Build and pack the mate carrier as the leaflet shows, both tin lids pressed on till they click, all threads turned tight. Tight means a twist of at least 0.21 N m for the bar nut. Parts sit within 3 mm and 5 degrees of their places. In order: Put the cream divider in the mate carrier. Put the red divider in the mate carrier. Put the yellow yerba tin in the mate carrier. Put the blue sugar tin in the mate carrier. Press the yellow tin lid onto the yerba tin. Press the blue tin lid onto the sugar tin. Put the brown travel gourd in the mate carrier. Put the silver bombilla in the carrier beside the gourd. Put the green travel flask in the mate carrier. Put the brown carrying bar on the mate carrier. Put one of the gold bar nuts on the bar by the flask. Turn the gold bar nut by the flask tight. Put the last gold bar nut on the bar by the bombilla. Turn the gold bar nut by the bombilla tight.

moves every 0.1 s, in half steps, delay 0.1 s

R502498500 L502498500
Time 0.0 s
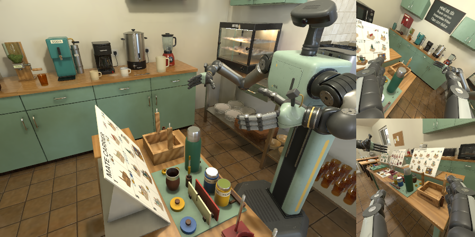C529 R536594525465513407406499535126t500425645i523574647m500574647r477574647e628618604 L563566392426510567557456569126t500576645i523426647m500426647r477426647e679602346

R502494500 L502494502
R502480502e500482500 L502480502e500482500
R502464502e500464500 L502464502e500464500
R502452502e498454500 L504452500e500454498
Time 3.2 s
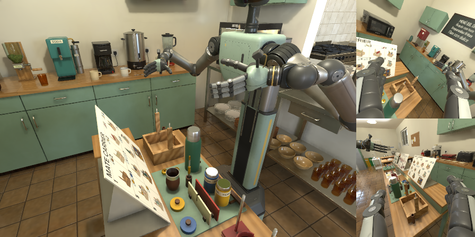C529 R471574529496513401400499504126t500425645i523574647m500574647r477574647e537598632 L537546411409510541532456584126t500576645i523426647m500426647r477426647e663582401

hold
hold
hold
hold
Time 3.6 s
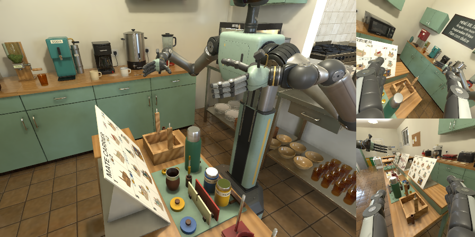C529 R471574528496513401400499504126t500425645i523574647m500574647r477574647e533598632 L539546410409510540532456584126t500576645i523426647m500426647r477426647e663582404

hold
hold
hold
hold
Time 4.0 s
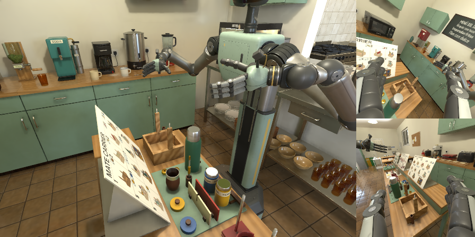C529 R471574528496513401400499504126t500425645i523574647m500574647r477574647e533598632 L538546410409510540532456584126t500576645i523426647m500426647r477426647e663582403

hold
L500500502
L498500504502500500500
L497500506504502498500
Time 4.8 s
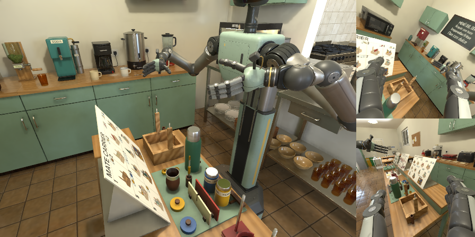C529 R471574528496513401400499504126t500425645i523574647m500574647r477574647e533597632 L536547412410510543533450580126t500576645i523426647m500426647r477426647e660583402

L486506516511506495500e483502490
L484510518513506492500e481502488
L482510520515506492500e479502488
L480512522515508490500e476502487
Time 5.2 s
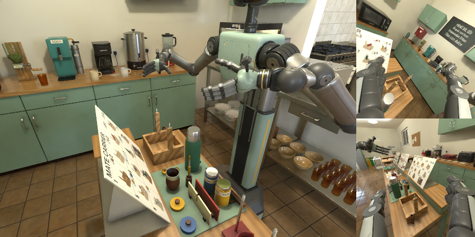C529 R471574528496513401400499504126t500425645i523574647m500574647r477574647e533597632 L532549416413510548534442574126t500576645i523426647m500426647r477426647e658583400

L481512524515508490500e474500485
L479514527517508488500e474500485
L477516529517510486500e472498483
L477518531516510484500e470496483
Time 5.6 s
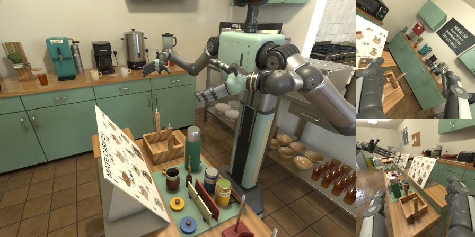C529 R471574528496513401400499504126t500425645i523574647m500574647r477574647e533598632 L527552421417511554533431564126t500576645i523426647m500426647r477426647e652583398

L476522533518510482500e468496483
L476522535518510482500e470494483
L478524535518510480500e468492481
L480526534518508478500e468490481
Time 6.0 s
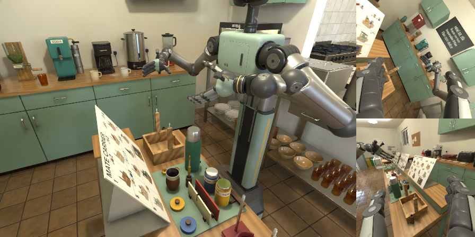C529 R471574528496513401400499504126t500425645i523574647m500574647r477574647e533597632 L522557428423514562528419552126t500576645i523426647m500426647r477426647e645582394

L478528537517508476500e466488482
L480532536515508474500
L482534536515508472500
L486538534515508470500e468480481
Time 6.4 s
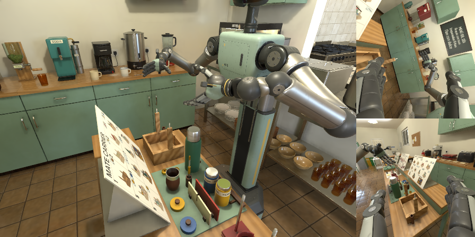C529 R471574528496513401400499504126t500425645i523574647m500574647r477574647e533598632 L516565437431520570512408538126t500576645i523426647m500426647r477426647e637580389

L488542534512506466500e470474481
L489544529510504467500e470474483
L493546525510502465500e470472483
L496550521510500463500e474474485
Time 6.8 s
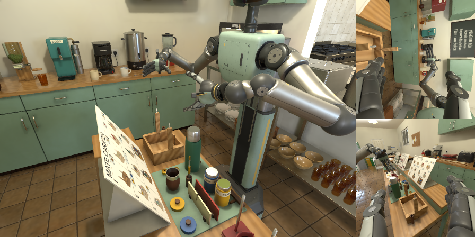C529 R471574528496513401400499504126t500425645i523574647m500574647r477574647e533598632 L513575444441530575489405529126t500576645i523426647m500426647r477426647e630574385

L498552516508498463500e476474487
L501552510508496463500e476472487
L505552506506494461500e479472488
L502544504504494463500e475470489
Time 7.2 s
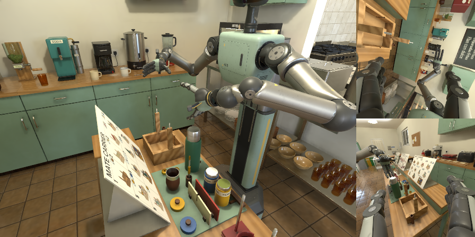C529 R471574528496513401400499504126t500425645i523574647m500574647r477574647e533598632 L513587446449541575462410523126t500576645i523426647m500426647r477426647e626568383

L499532506500494468500e469470489
L497518506497494472500e465472490
L493508507493494477500e463476492
L492504503491494477500e461470492
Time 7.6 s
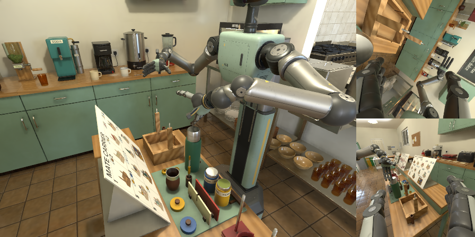C529 R471574528496513401400499504126t500425645i523574647m500574647r477574647e533598632 L512593447455552573443421522126t500576645i523426647m500426647r477426647e619562381

L494504501492492479500e463466492
L495504494490490479500e467464494
L497504494490490479500e463462494
L499502494489490477500e468460498
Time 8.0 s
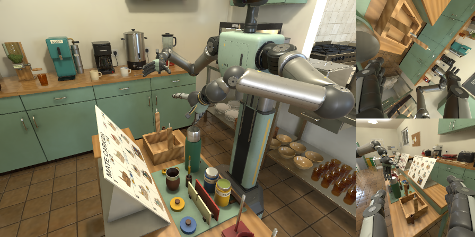C529 R471574528496513401400499504126t500425645i523574647m500574647r477574647e533598632 L511594446461564566429433523126t500576645i523426647m500426647r477426647e613554379

L502506498489490477500e461460496
L506510501489492475500e462458500
L513512507489492473500e460456500
L519512506487490471500e462452502
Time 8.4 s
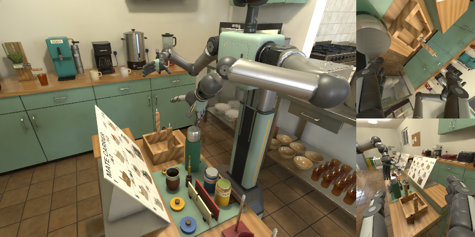C529 R471574528496513401400499504126t500425645i523574647m500574647r477574647e533598632 L512596446470576558417449522126t500576645i523426647m500426647r477426647e605545379

L523514504485488470500e460450504
L522514496483486472500e463450508
L523512487481484474500e467446512
L526510479481484474500e473440513
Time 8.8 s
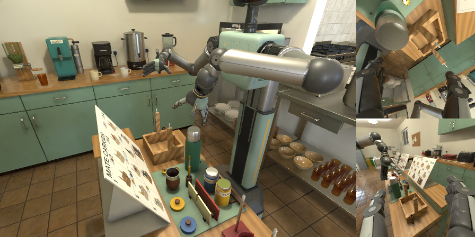C529 R471574528496513401400499504126t500425645i523574647m500574647r477574647e533598632 L517600444481587545406471517126t500576645i523426647m500426647r477426647e598534381

L525504473479482476500e475440515
L524502465477480478500e480442516
L526500461478478480500e484444518
L525498457478478482500e490444517
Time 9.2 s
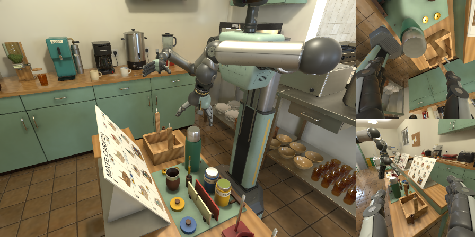C529 R471574528496513401400499504126t500425645i523574647m500574647r477574647e533598632 L522601437491595529401489506126t500576645i523426647m500426647r477426647e595522384

L525494455478478484500e490446519
L525490453478476484500e492450519
L525488453478476486500e494452521
L525486453479478490500e498454520
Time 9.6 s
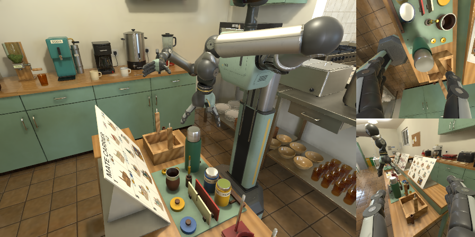C529 R471574528496513401400499504126t500425645i523574647m500574647r477574647e533598632 L527600426498599512401499489126t500576645i523426647m500426647r477426647e595511388

L525484455479478492500e500458518
L523482457481480492500e500460518
L522482459483480494500e502464520
L522480459483480496500e504466520
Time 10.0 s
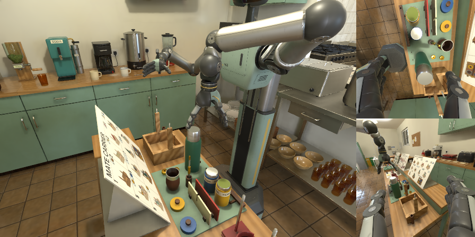C529 R471574528496513401400499504126t500425645i523574647m500574647r477574647e533598632 L532596416503600498404502473126t500576645i523426647m500426647r477426647e596502391

L520480464485482496500e504470516
L519482470487484495500e502476514
L517484472488486497500e502478514
L515486476490488499500e501482512
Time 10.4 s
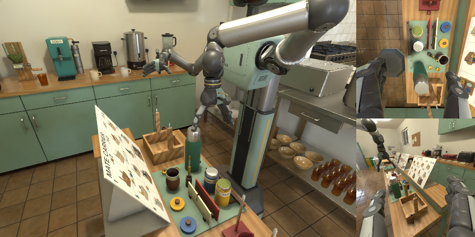C529 R471574528496513401400499504126t500425645i523574647m500574647r477574647e533598632 L535592409506599489408501461126t500576645i523426647m500426647r477426647e598497394

L514488480492490499500e501484510
L511492487494494499500e499488508
L509494491496496498500
L506494495
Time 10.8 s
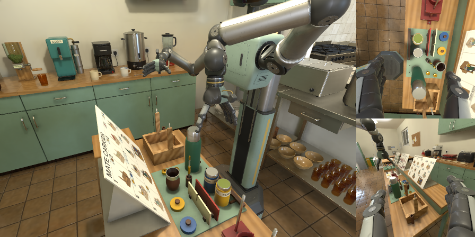C529 R471574528496513401400499504126t500425645i523574647m500574647r477574647e533598632 L537591406508599485410500456126t500576645i523426647m500426647r477426647e598494396

L504496498500498500500
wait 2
L502500500
hold
L504500500
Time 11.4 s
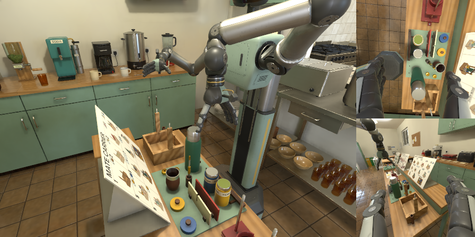C529 R471574528496513401400499504126t500425645i523574647m500574647r477574647e533598632 L537590405508599485410500456126t500576645i523426647m500426647r477426647e599494396

hold
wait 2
L497512494t500496500i500504500m500504500r500504500
L492530485504500498500t500493500i500507500m500507500r500507500
L483554472508500497500t500490500i500509500m500509500r500509500
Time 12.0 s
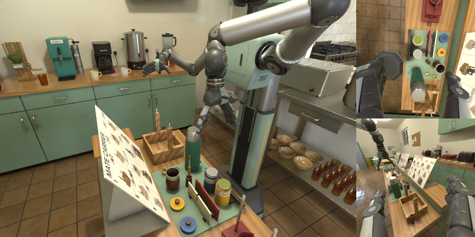C529 R471574528496513401400499504126t500425645i523574647m500574647r477574647e533598632 L537593404509599486410502456124t500572645i523430647m500430647r477430647e597496395

L476570462510500497500t500490500i500510500m500510500r500510500
L473582457509500495500t500491500i500510500m500510500r500510500
L471586455509500495500t500492500i500510500m500510500r500510500e452562483
L471588455512500497500t500494500i500511500m500511500r500511500e456576481
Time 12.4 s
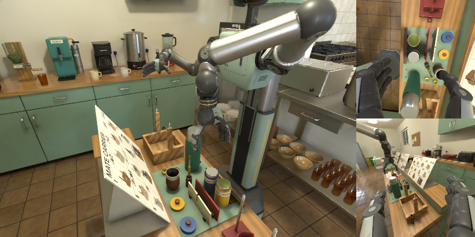C529 R471574528496513401400499504126t500425645i523574647m500574647r477574647e533598632 L530610395513599493411509456100t500561646i523443647m500443647r477443647e588507392

L473586455512500497500t500494500i500511500m500511500r500511500e456578485
L473586457510500497500t500493500i500511500m500511500r500511500e451576493
L471584457510500497500t500492499i500511500m500511500r500511500e446574502
L471580459510500497500t500492499i500511500m500511500r500511500e443572510
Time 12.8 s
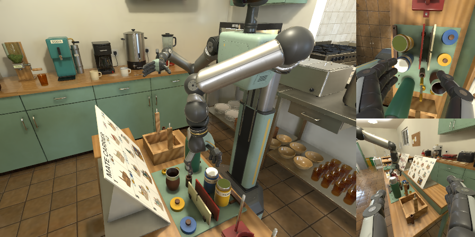C529 R471574528496513401400499504126t500425645i523574647m500574647r477574647e533598632 L524630386517599502411516457080t500554646i523456647m500456647r477456647e577523390

L476572462508500497500t500491500i500512500m500512500r500512500e447572514
L483556474506500497500t500490500i500512500m500512500r500512500e459564513
L490536483504500500500t500490500i500512500m500512500r500512500e473540511
L497516492t500490500i500512500m500512500r500512500
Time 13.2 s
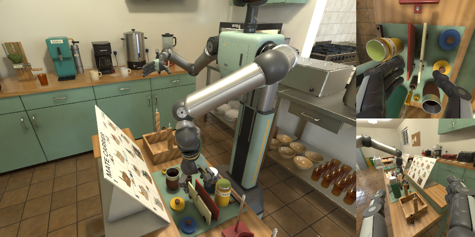C529 R471574528496513401400499504126t500425645i523574647m500574647r477574647e533598632 L519643380519598508412521458055t500543645i523470647m500470647r477470647e569535392

Lt500490500i500512500m500512500r500512500
Lt500489500i500511500m500511500r500511500
Lt500488500i500506500m500506500r500506500
Lt500488500i500504500m500504500r500504500
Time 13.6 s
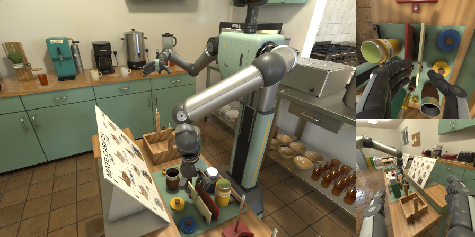C529 R471574528496513401400499504126t500425645i523574647m500574647r477574647e533598632 L519643379519598508412520458031t500532645i523483647m500483647r477483647e569536393

Lt500488500
L502498500t500488500
Lt500493497i500505498m500505498r500505498
Lt500498500i500501500m500501500r500501500
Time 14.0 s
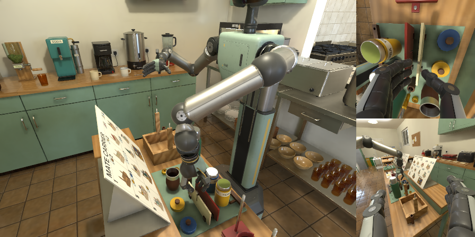C529 R471574528496513401400499504126t500425645i523574647m500574647r477574647e533598632 L519643379519598508412520458016t500519645i523486647m500485647r477485647e569536393

Lt500497500
Lt500495499i500502500m500502500r500502500
L502498502t500499500i500499500m500499500r500499500
Lt500499500
hold
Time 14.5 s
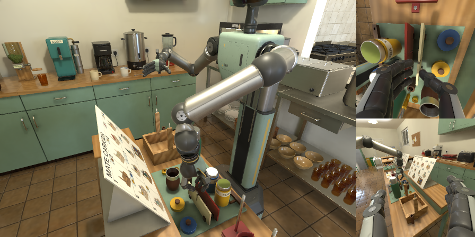C529 R471574528496513401400499504126t500425645i523574647m500574647r477574647e533598632 L519643379519598508412520458012t500516644i523486647m500486647r477486647e569536393

hold
L500508502
L501518506502498500500
L501528506
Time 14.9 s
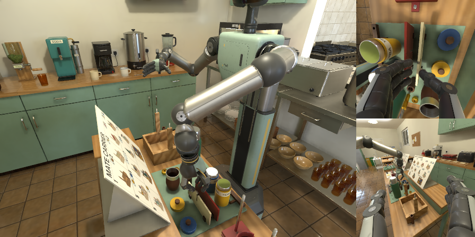C529 R471574528496513401400499504126t500425645i523574647m500574647r477574647e533598632 L519645380519598508412521457013t500516645i523485647m500485647r477485647e568537393

L500532504
L500528502e487532508
Re498496500 L502522502e491530505
L504514500500500500500
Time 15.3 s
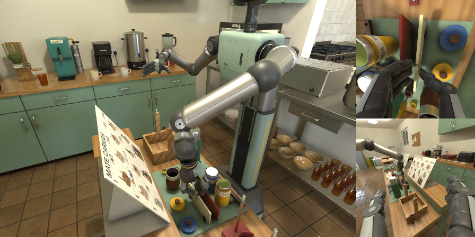C529 R471574528496513401400499504126t500425645i523574647m500574647r477574647e534597632 L519651380519598509412521457013t500516645i523485647m500485647r477485647e567542394

hold
hold
hold
hold
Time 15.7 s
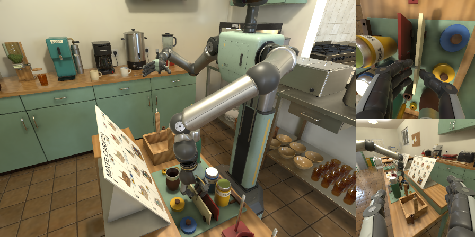C529 R471574528496513401400499504126t500425645i523574647m500574647r477574647e533598632 L519652380520598509412521457013t500516645i523485647m500485647r477485647e567543394

hold
hold
hold
hold
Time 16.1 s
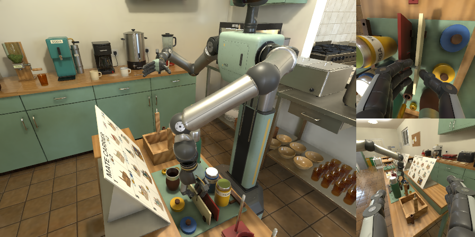C529 R471574528496513401400499504126t500425645i523574647m500574647r477574647e533598632 L519652380520598509412521457013t500516645i523485647m500485647r477485647e567543394

hold
hold
hold
hold
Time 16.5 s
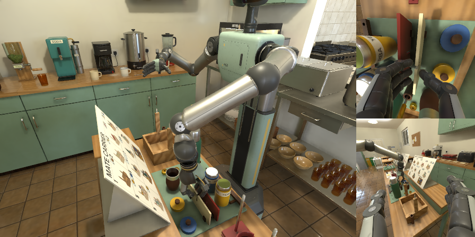C529 R471574528496513401400499504126t500425645i523574647m500574647r477574647e533598632 L519652380520598509412521457013t500516645i523485647m500485647r477485647e567543394

Lt500499500i500502500m500502500r500502500
Lt500496500i500505500m500505500r500505500
Li500505500m500505500r500505500
Lt500496501i500505500m500505500r500505500
